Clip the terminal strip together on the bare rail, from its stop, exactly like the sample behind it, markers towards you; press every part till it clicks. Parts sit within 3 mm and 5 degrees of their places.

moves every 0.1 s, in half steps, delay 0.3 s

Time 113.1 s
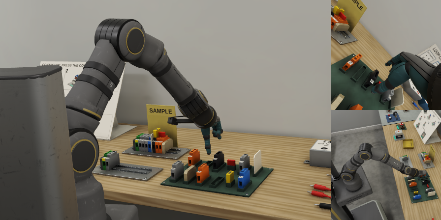C514 R531615613512596524546473585048t513497605i512578607m505536562e477529530

R538524488
R517516496
R504508501
hold
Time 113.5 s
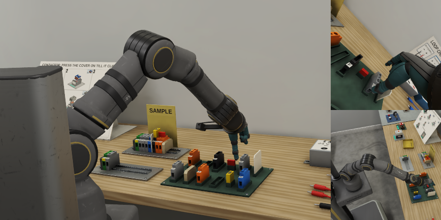C514 R546619609513596524546473585048t513497605i512578607m505536562e489536525

hold
R500500500
hold
hold
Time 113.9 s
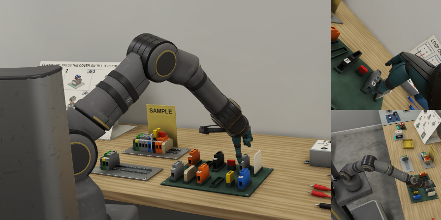C514 R546620609513596524546472585048t513497605i512578607m505536562e489537525

hold
hold
R498500500
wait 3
R500514500
R500528500
R500540500
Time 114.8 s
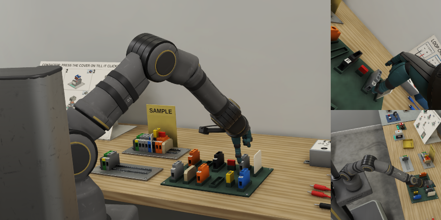C514 R546620609513596524546472585048t513497605i512578607m505536562e489537525

R500540500t500503500i500505499
R499530502t500505500i500503498
R498520500
R500510500t500504500i500500499
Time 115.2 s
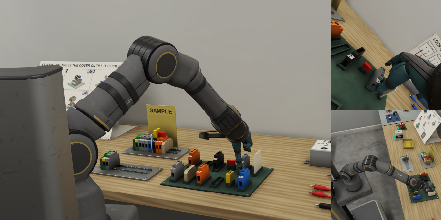C514 R546625609513596524546472585047t513497605i512578607m505536562e489539528

Rt500504500i500497500
Rt500504500i500495500
Rt500504500
Rt500504500i500496500
